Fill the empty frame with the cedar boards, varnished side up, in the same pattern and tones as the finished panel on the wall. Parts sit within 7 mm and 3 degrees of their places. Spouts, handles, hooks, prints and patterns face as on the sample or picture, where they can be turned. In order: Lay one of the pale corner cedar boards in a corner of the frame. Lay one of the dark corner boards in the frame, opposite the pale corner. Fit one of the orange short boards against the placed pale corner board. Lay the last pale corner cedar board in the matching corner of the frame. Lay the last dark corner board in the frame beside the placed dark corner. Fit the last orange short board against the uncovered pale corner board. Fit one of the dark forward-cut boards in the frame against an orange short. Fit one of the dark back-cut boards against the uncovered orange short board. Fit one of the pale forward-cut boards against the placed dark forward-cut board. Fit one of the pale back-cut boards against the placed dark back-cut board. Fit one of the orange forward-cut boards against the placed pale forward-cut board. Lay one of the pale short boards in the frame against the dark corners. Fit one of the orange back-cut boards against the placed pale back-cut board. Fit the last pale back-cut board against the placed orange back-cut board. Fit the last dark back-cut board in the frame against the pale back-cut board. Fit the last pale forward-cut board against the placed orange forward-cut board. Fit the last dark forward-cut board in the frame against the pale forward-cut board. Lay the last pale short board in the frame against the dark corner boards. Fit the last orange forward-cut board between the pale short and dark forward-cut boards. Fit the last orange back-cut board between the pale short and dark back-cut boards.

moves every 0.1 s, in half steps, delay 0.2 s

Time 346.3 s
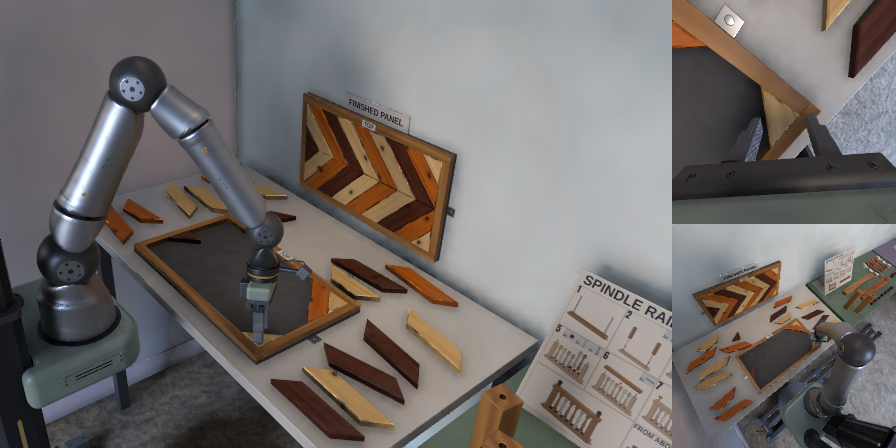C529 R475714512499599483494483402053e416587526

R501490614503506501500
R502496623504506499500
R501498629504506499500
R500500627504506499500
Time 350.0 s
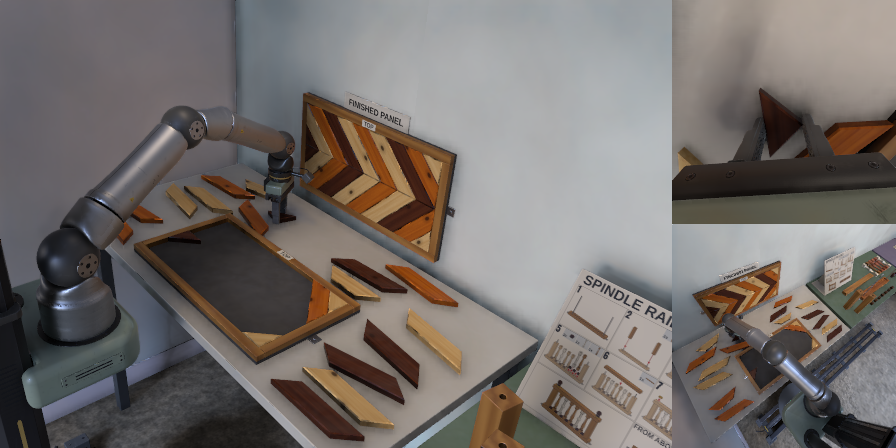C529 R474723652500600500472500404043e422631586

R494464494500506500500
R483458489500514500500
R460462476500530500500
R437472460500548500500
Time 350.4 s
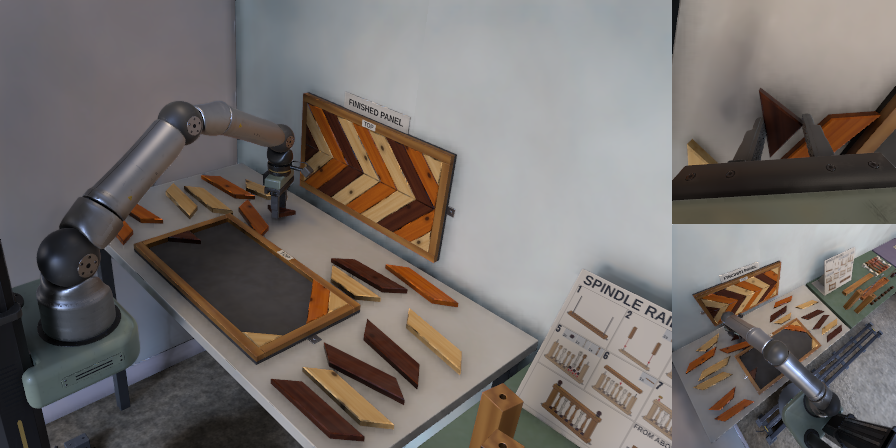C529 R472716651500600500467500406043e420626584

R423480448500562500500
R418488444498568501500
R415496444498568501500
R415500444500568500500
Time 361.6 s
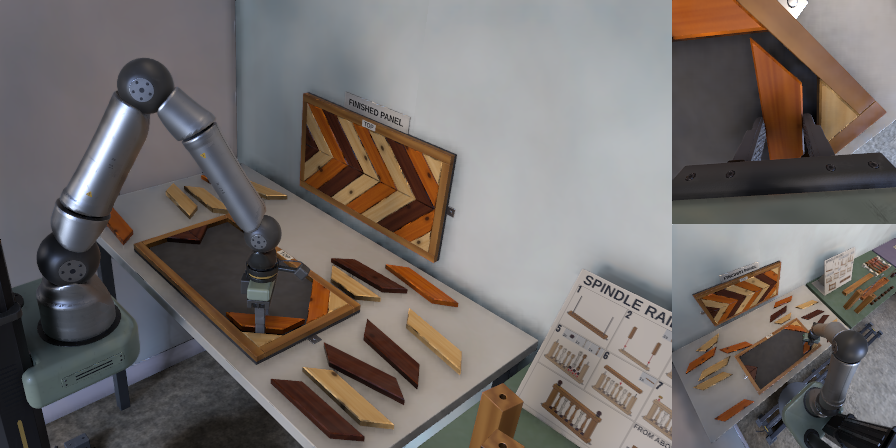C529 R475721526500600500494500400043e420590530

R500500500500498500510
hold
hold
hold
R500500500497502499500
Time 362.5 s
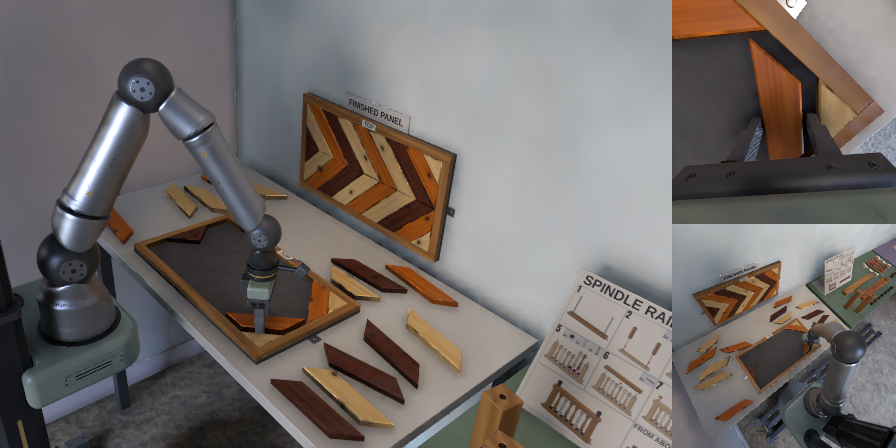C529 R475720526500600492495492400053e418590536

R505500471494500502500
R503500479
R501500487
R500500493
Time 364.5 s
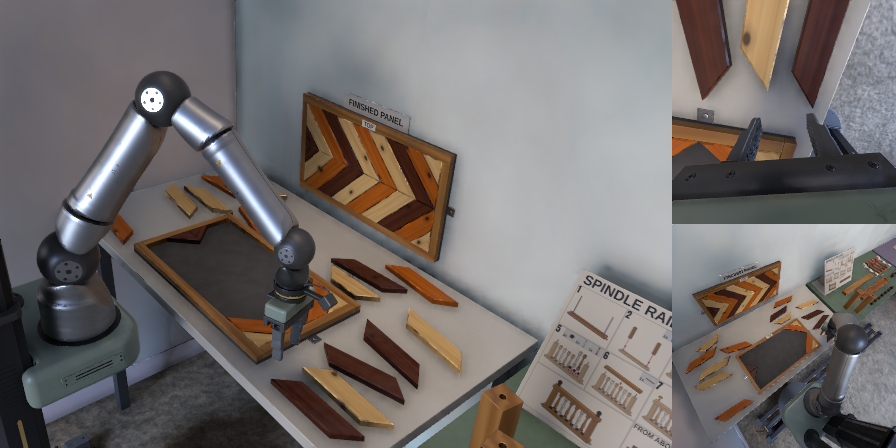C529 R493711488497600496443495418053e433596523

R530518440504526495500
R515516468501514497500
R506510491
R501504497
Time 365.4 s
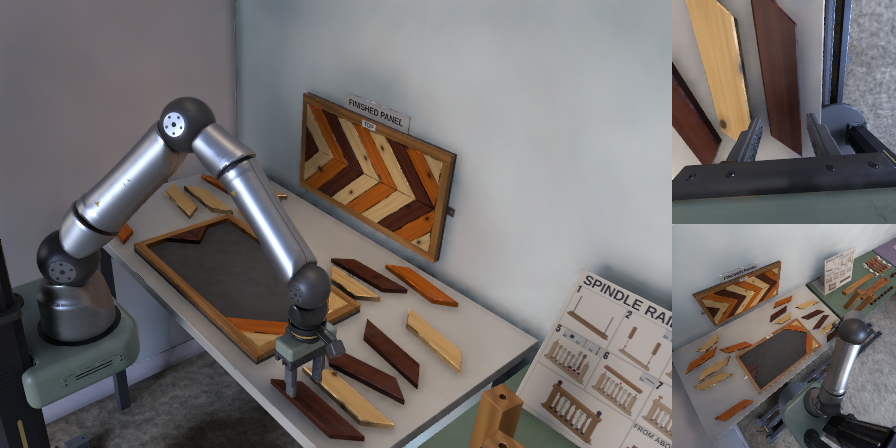C529 R500716474500600500426500433053e442602516

R500530500
R500530500
R500520500
R498512501
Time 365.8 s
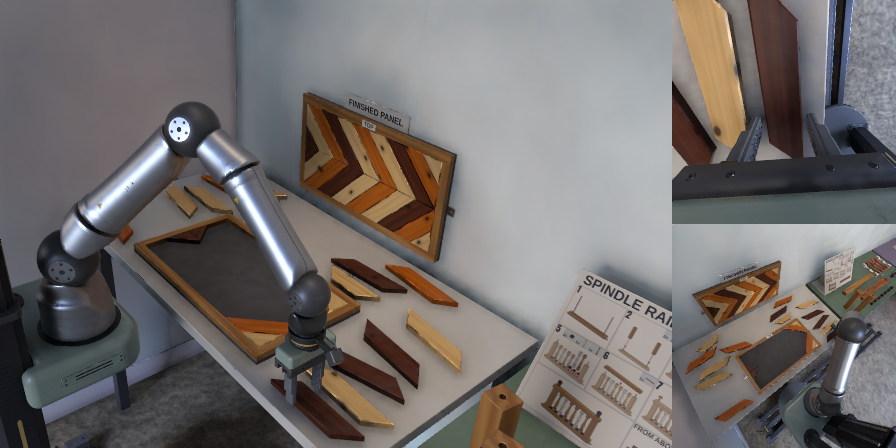C529 R500722474500600500426500433053e445605515

hold
hold
hold
R502500499500500500460
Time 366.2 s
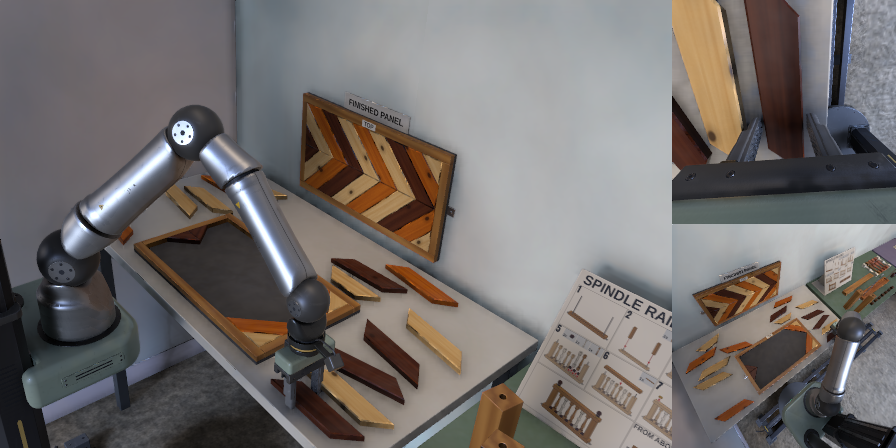C529 R500723474500600500426500433053e445605515

R502500499500500500460
R500500500500500500460
R500500500500500500490
R500494500500500500490
R500480500500500500490
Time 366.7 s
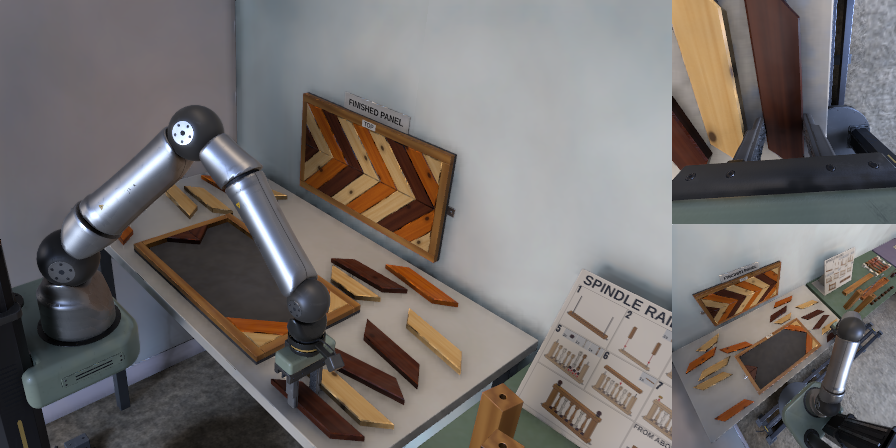C529 R500723474500600500426500433043e445605515

R499468506500502500500
R498460516500504500500
R497458538500510500500
R494466571500516500500
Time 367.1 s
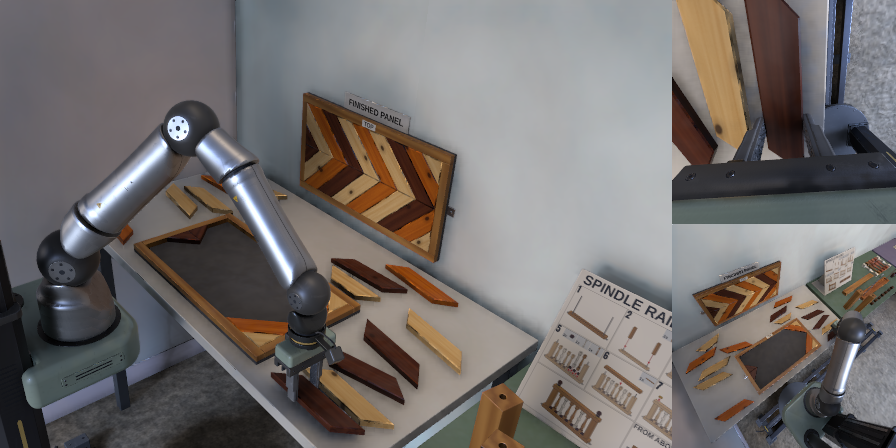C529 R500717475500600500425500434043e442602517

R493478598500522500500
R493486613500528500500
R489494618500530500500
R490498619500528500500
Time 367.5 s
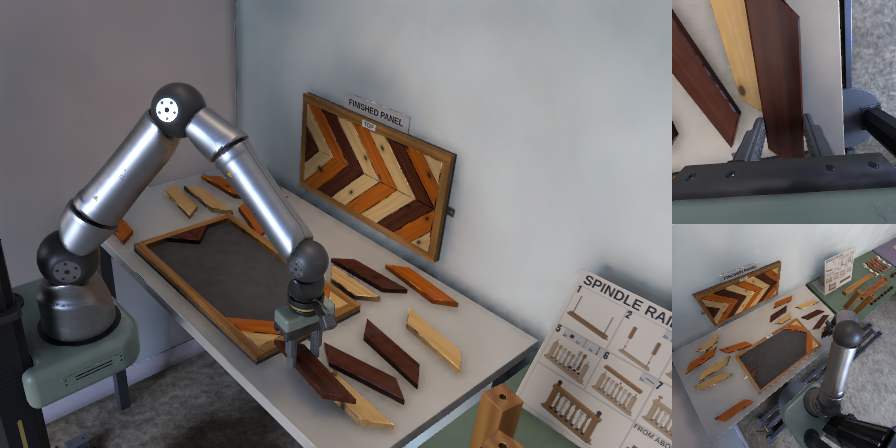C529 R498711495500600500415500447043e434598527

R490500619501528502500
R491500621501530502500e473500564
R490500619500530500500e471504565
R490500619502530499500
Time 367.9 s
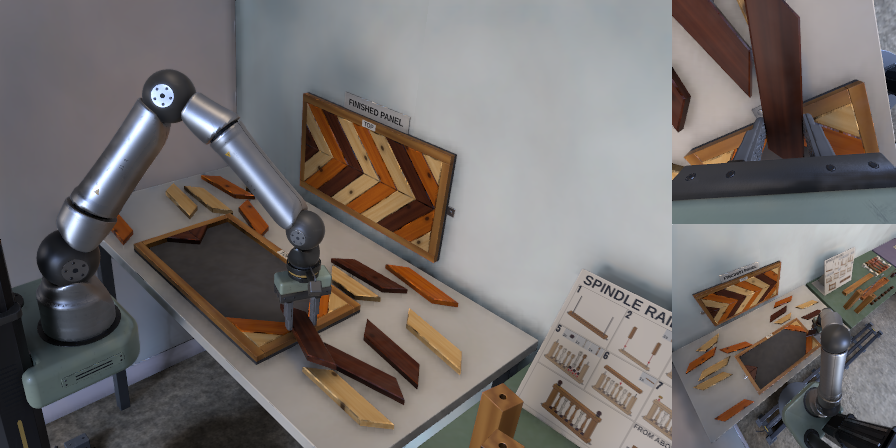C529 R496711521500600500405500468043e427597541

R489502618502528499500
R490504619500528500500
R492508615500528500500
R493512605500526500500
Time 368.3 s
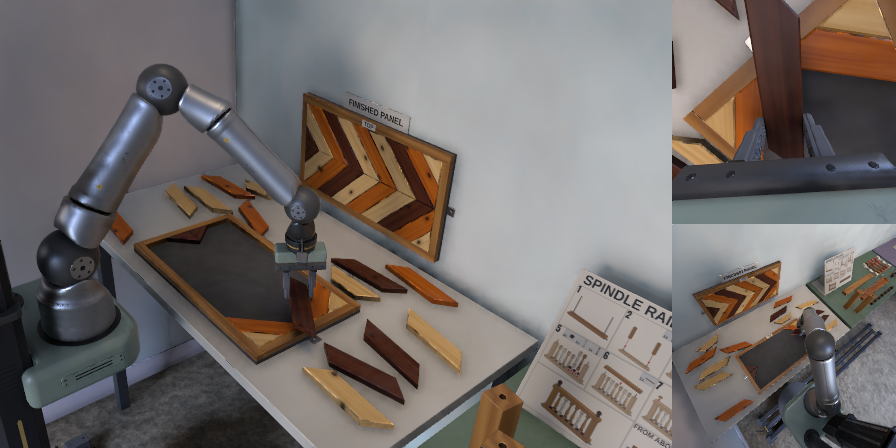C529 R493712548500600500401500489043e421599554

R494514581500520500500
R496514548500512500500
R500510522502506499500
R500506507
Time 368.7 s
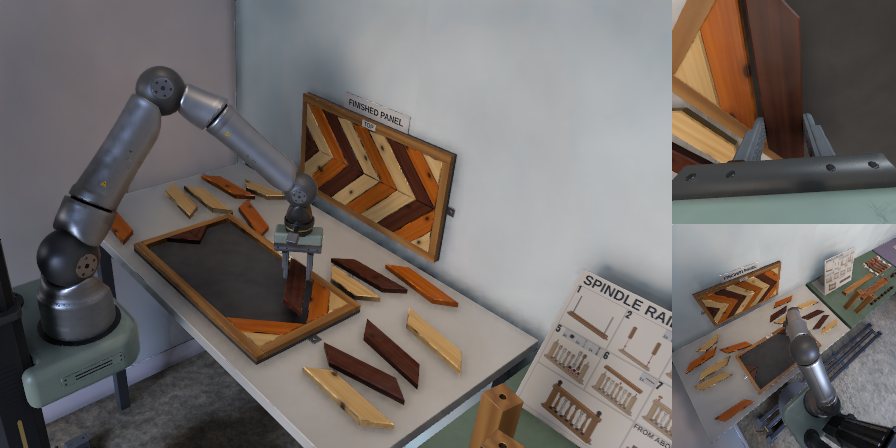C529 R491715566500600499400500505043e418603563

hold
hold
hold
R501508497
R501518497
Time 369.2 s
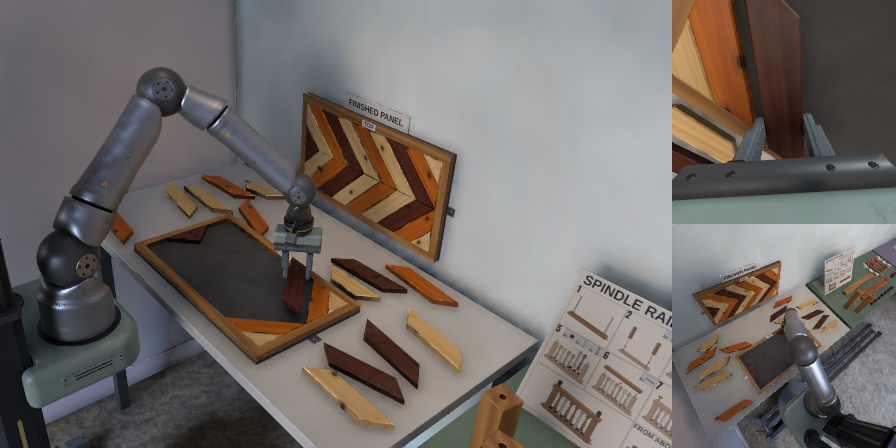C529 R491715567500600500400500506043e418603564

R499524498
R499520498
R500514500
R500508500
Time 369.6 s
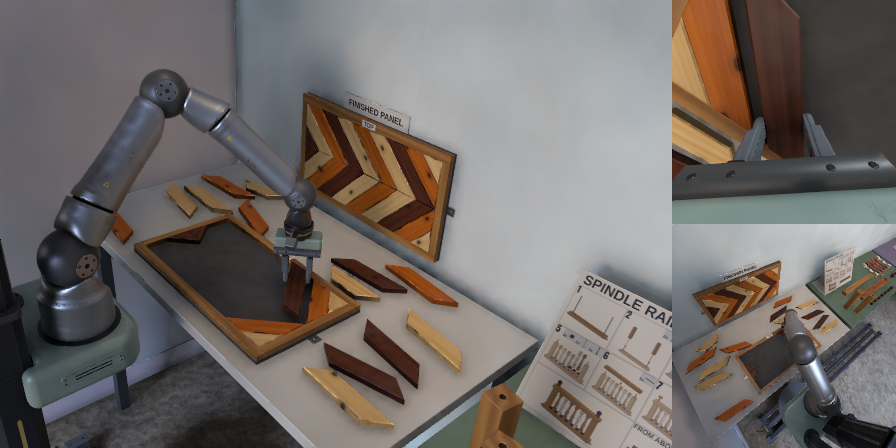C529 R491719566500600500400500506043e420605564

R500504500
hold
hold
R500500500500500500510
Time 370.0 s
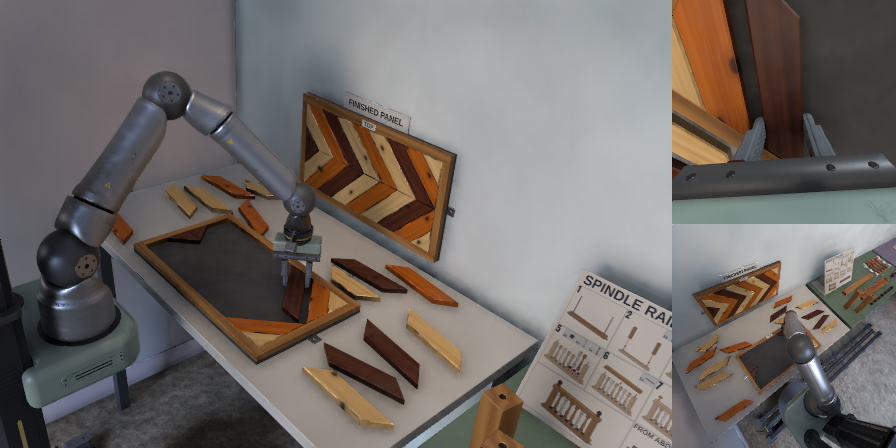C529 R491721566500600500400500506043e421606565

hold
hold
hold
R499496503501500490500
R501488504498500475500
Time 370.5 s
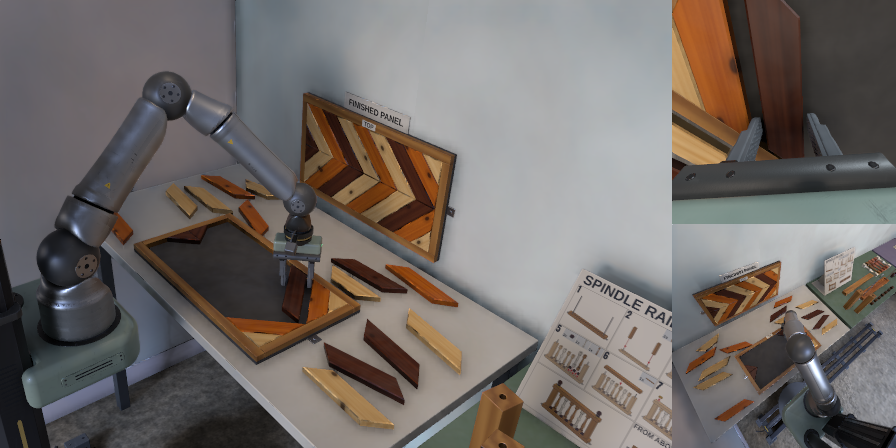C529 R491721566500600500400500506053e421606565

R504484499498500472500
R517492489500500481500
R524498479499500491500
R523500480
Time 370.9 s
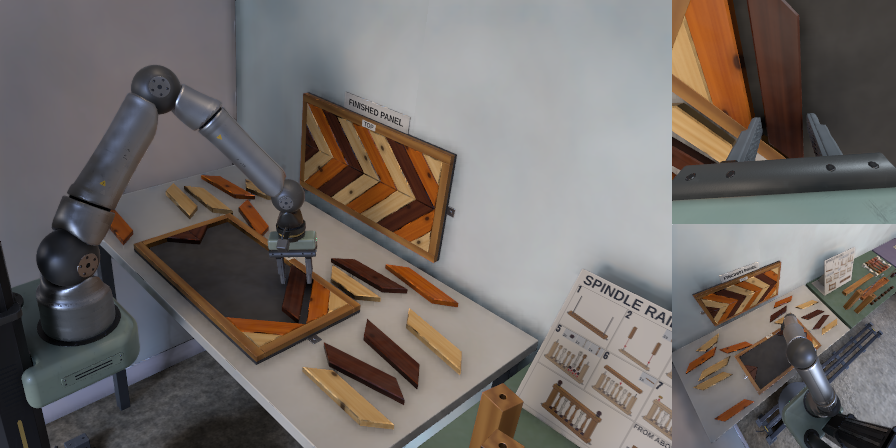C529 R492719566516599500401516505053e415602564

R516500487
R510500493
hold
hold
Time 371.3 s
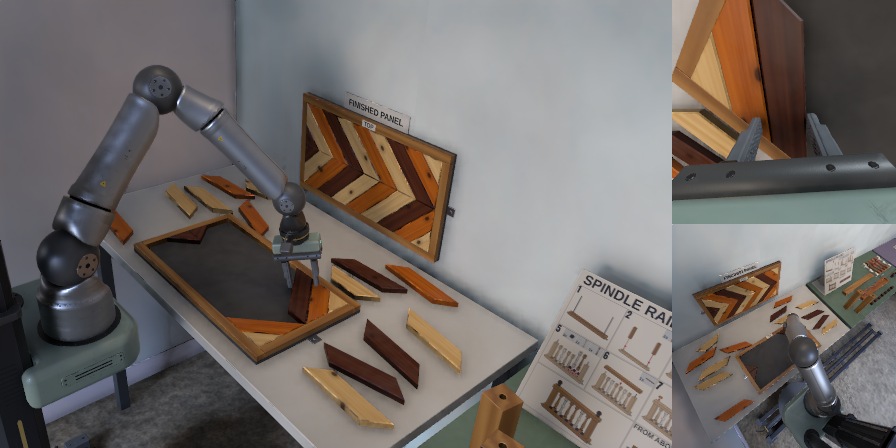C529 R496719563518598499402518505053e417602563

R497496502500500500500
R492490503
R492486503
R497484499
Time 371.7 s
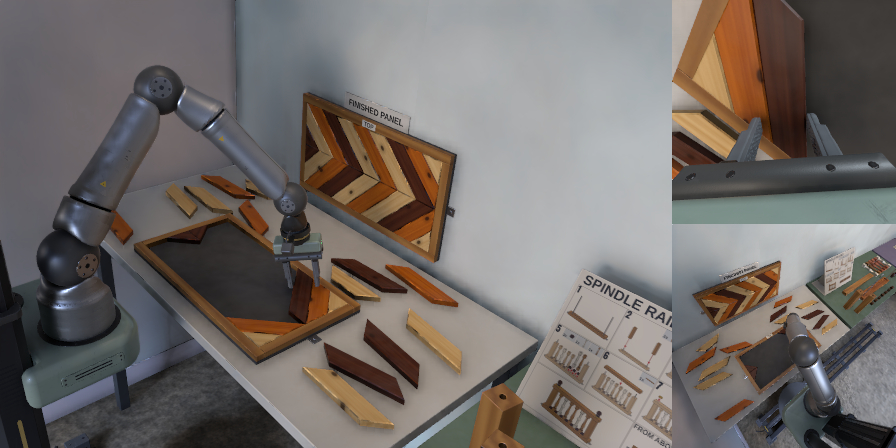C529 R496718563517598499402517505053e416602563

R506480494499498503500
R516476485499492503500
R538480463501484504500
R557484441500476507500
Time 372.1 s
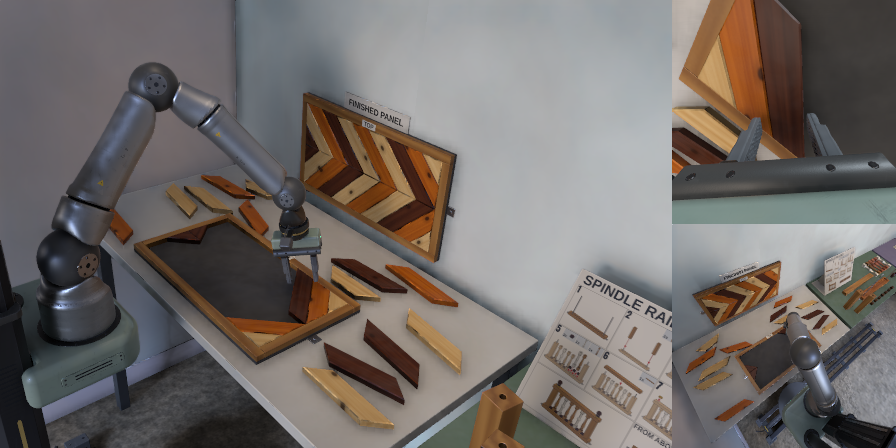C529 R496714562517599499401517504053e415600561

R571490427500470507500
R577496420500466507500
R581498415498464508500
R582500417497464509500
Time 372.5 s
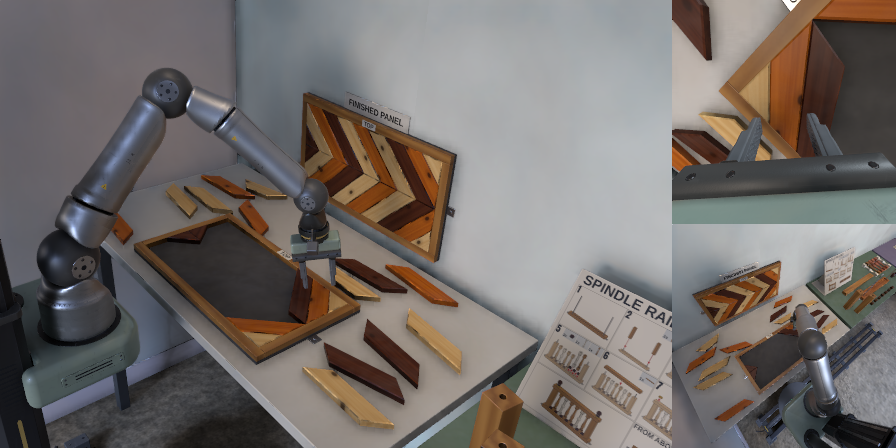C529 R510711549512599502402512484053e430603552

R580504418497466509500
R579508419497466507500
R572516424497468507500
R562522435497472507500
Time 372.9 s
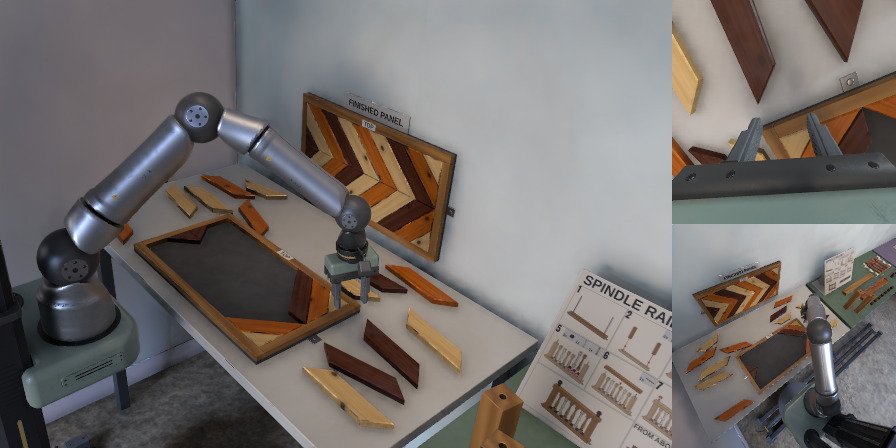C529 R528711531504600502409504458053e448614541

R543524457498482504500
R523522477500490500500
R509522492499496498500
R502524496
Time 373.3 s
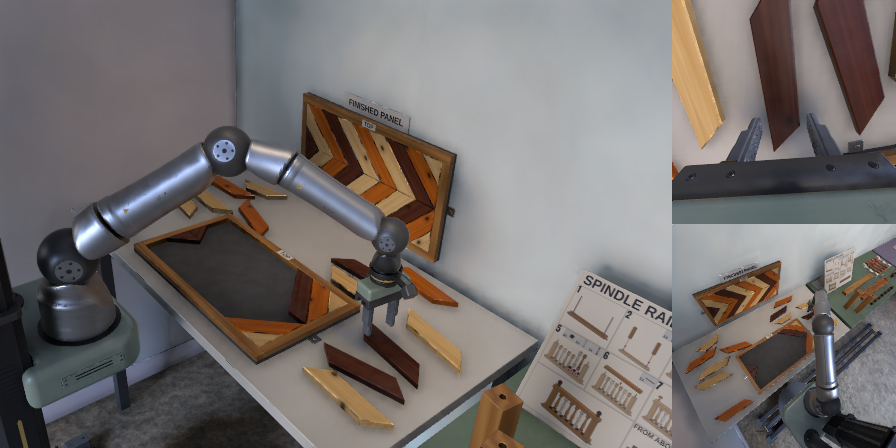C529 R540716519499600500418500443053e458624534

R500524500e506512508
R500524500e506512508
R500520500
R500512500
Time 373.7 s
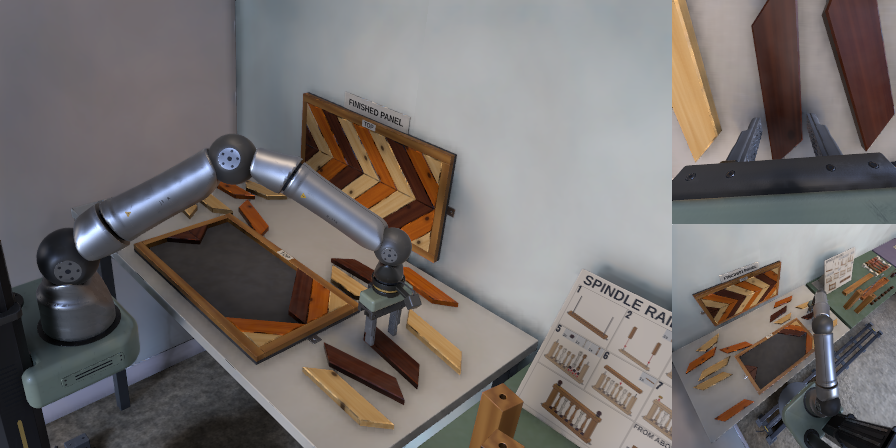C529 R540721518500600500419500442053e459627535

hold
hold
hold
R500500500500500500460
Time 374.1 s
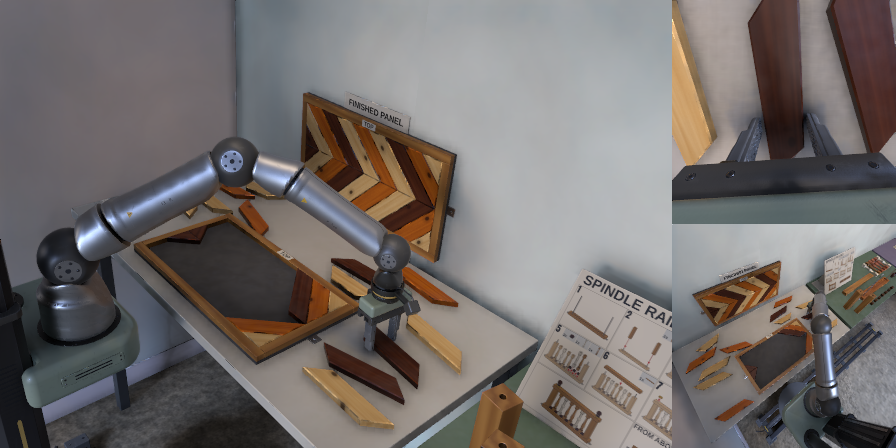C529 R540723518500600500419500442053e460628535

R500500500500500500460
R500500500500500500460
R500500500500500500490
R500492500500500500490
R500480500500500500490
R494468502500498500500
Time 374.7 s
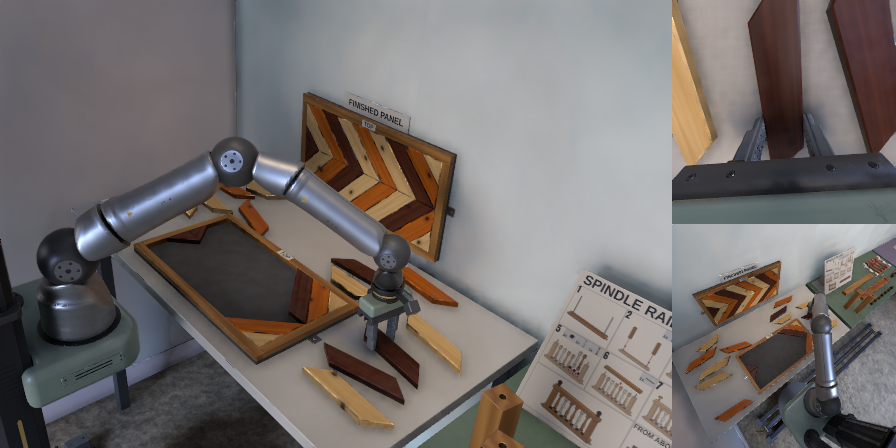C529 R540723518500600500419500442043e460627535

R484460505500496500500
R462460511500488500500
R428466519500478500500
R399476526500470500500
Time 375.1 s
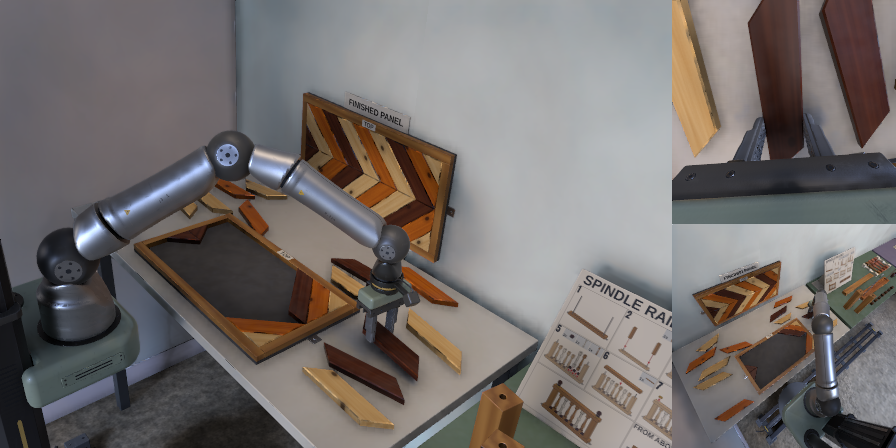C529 R538716519500600500420500440043e455620536

R384486531499466503500
R379494532499464503500
R378498533500464500500
R375498532500464500500
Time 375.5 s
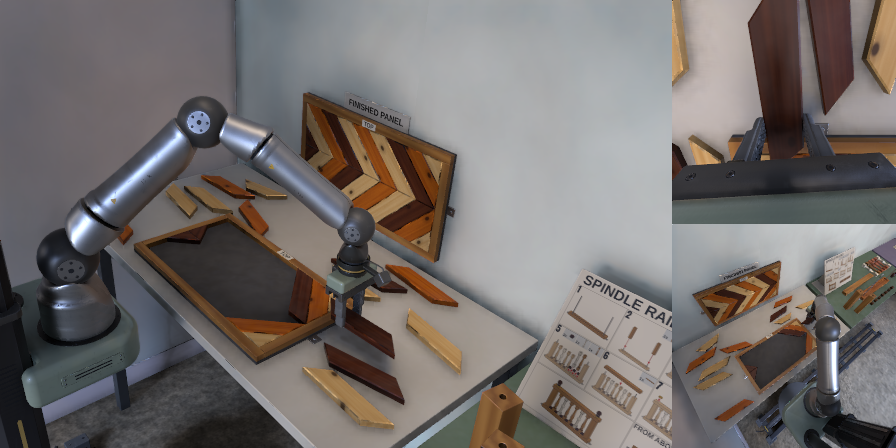C529 R515711524500600500437500423043e438603538

R377498531499464503500
R378500533499462503500
R378504533498462501500
R383508529500466500500
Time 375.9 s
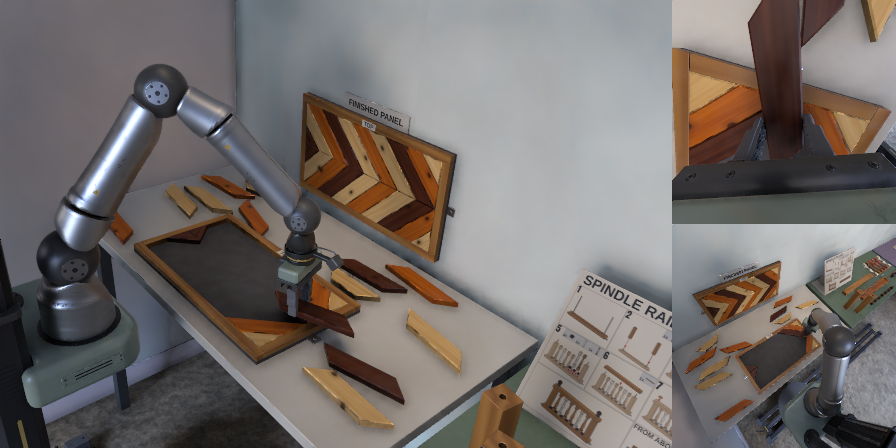C529 R488711531500600500461500408043e419590534

R392512528501468502500
R418514521499476503500
R451516513498486501500
R478512507500494500500
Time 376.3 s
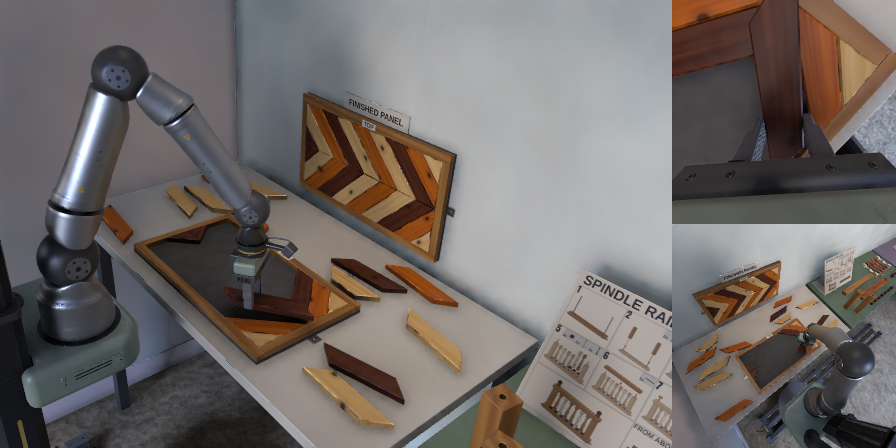C529 R463713537500600500486500401043e406584530

hold
hold
hold
hold
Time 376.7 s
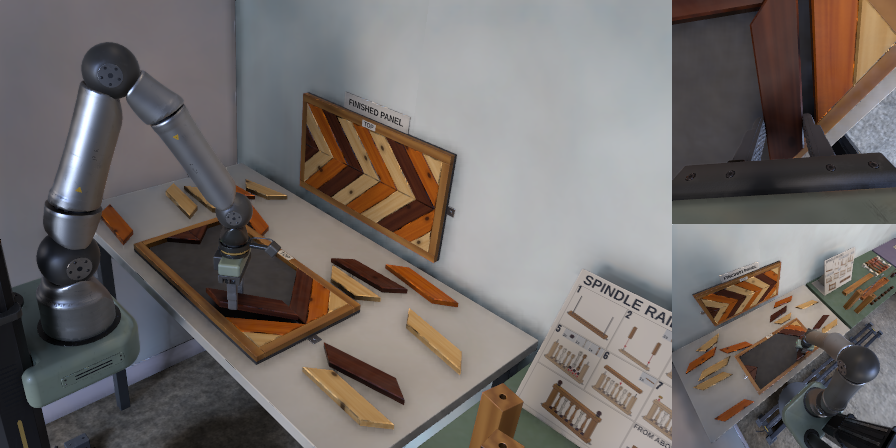C529 R458715538500600500490500401043e405584530

R499512498500498500500
R499522498
R500524500499496498500
R500520500499494498500
R497514499501494502500
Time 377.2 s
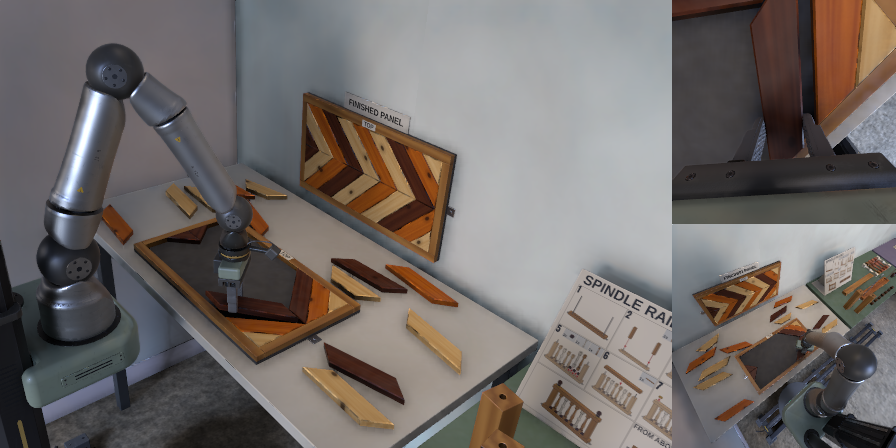C529 R458718538500600500491500400043e408585532

R497510499502494503500
R499506498
hold
hold
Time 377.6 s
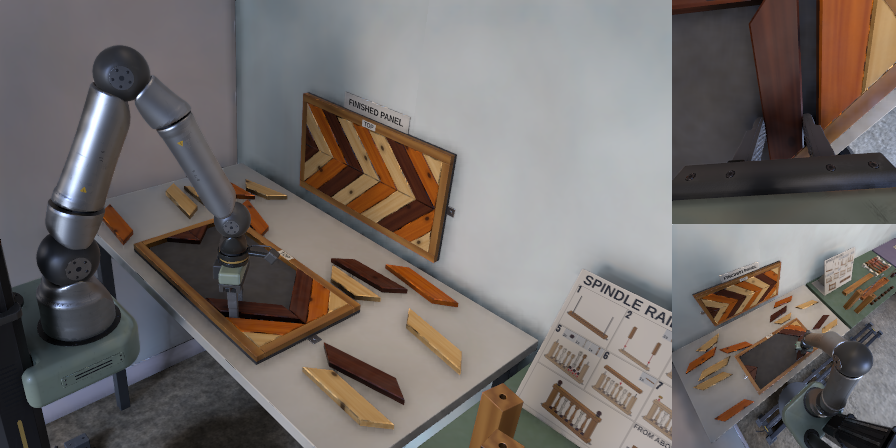C529 R458721538503600500495500400043e409586532

R500500500500500500500
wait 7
R500500500500500500510
hold
hold
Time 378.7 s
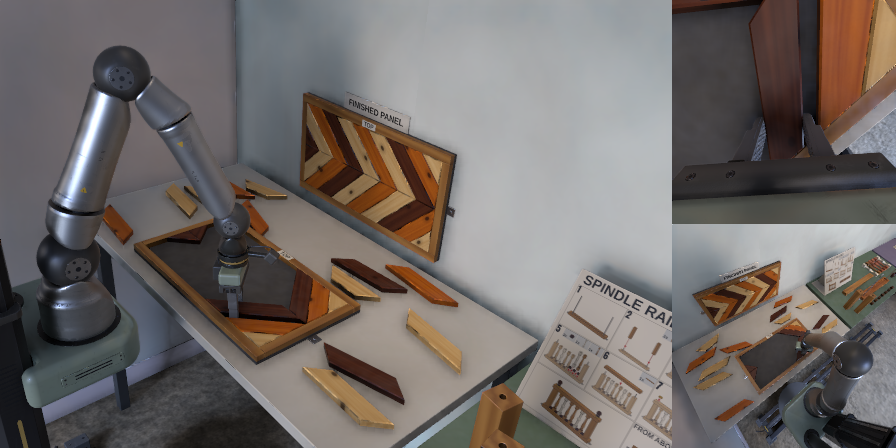C529 R459721538502600500495500400043e409586532

R496496501489500505500
R492488503474500508500
R501486494472500504500
R516492477482500502500
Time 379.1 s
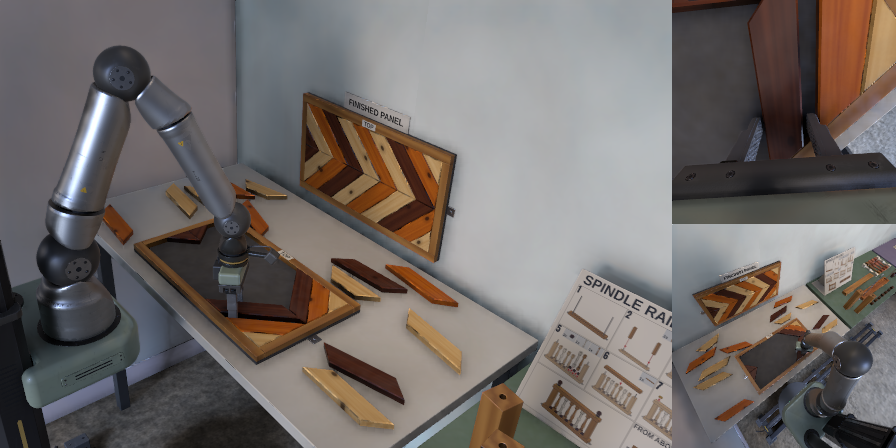C529 R458720538500600494495494400053e408586536

R522498471493502500500
R520500475
R512500482
R508502490
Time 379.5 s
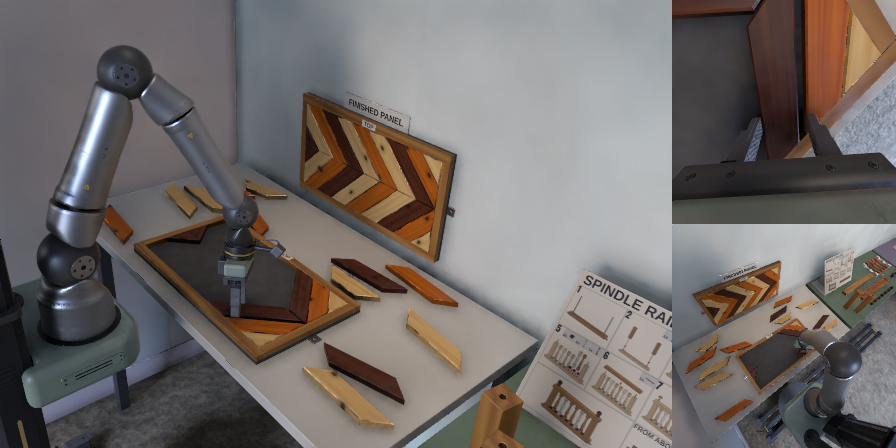C529 R461719534499598483495483402053e409587539

hold
hold
R502500499
R499496503
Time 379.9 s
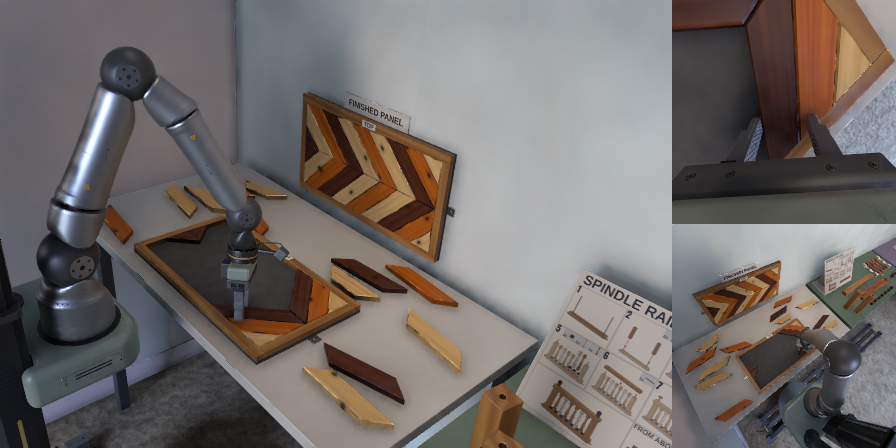C529 R462719532499599483495483402053e410588539

R498490508500500500500
R498486508
R501484502
R507480493502504499500
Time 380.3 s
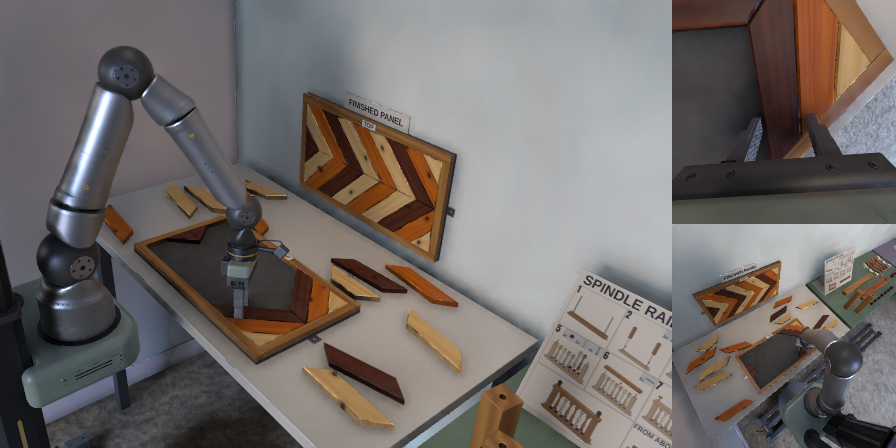C529 R462717533499599483495483402053e408587538

R518476483503508501500
R542478458504518499500
R567484434506530498500
R584492416507538500500
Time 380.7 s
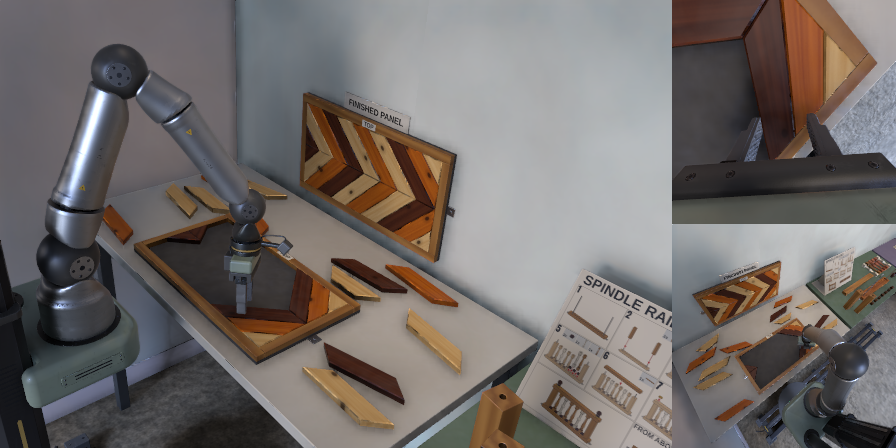C529 R467712529498599485488485402053e409586534

R594496409508542497500
R595498408507542496500
R592500408507542496500
R594504407508542494500
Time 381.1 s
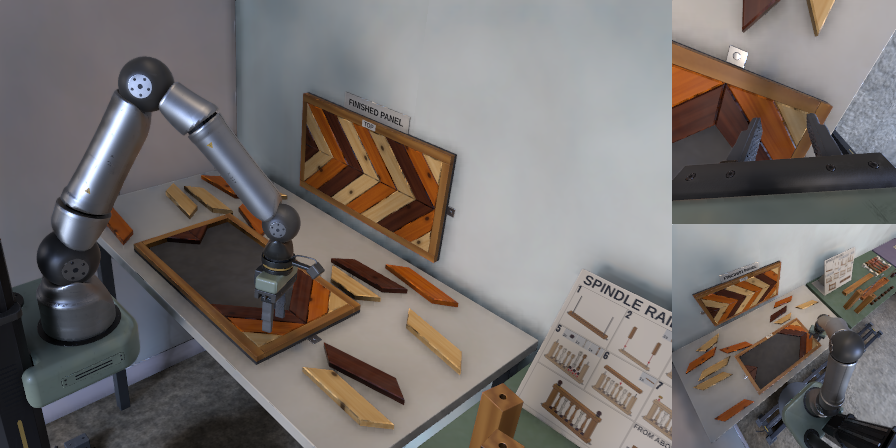C529 R487711510496600492458491410053e424592531

R592508408507542493500
R586514417506538494500
R577522428504534495500
R551524450504522495500
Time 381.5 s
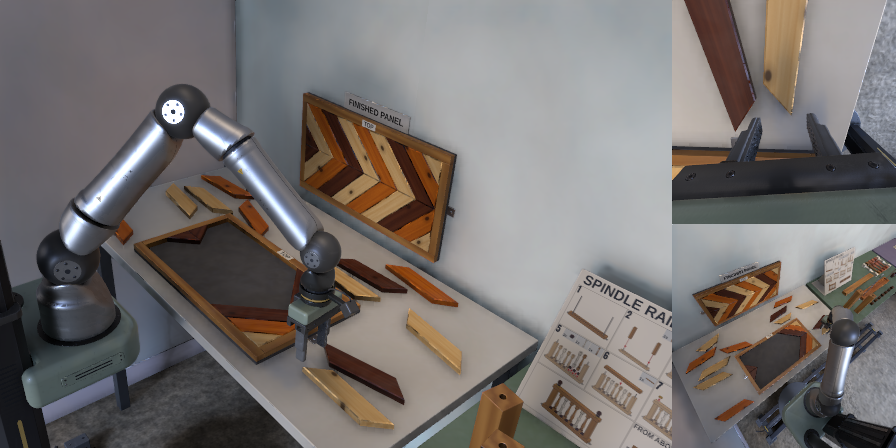C529 R507712490498600498432497427053e442603524

R526522473502512496500
R511522491
R504526499
R498526501
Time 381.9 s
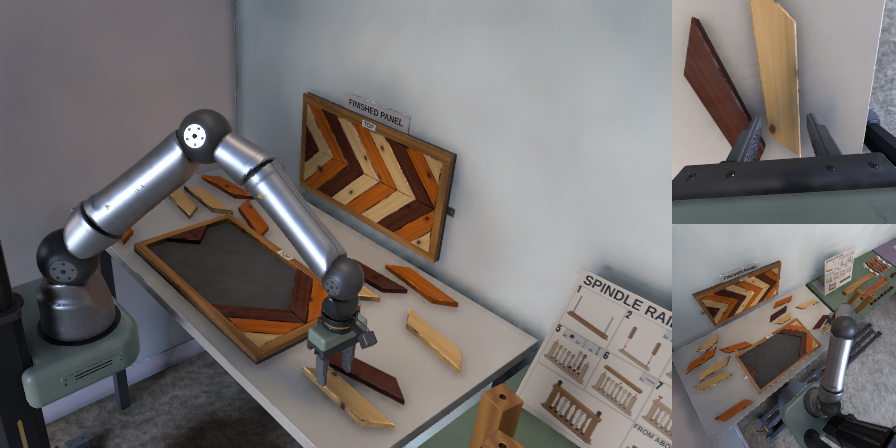C529 R515718483500600501424500436053e449610520

R498522501
R500516500
R500512500
hold
